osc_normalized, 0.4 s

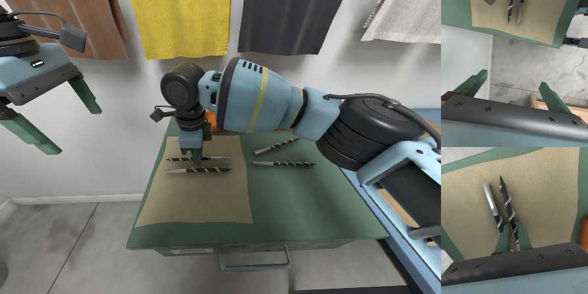R 523 66 831, 0 0 -100, 100 3 0, 15. L 470 278 985, 1 0 -100, -100 0 -1, 110. Base. Head 0 45. Camera 241 0 1154, 71 0 -71, 0 -100 0

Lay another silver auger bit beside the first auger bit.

[0.000, -0.001, -0.077, 0.000, 0.000, 0.000, 1.00, 0.000, 0.000, 0.000, 0.000, 0.000, 0.000, -1.00, 0.000, 0.000, 0.000, 0.000, 0.000]
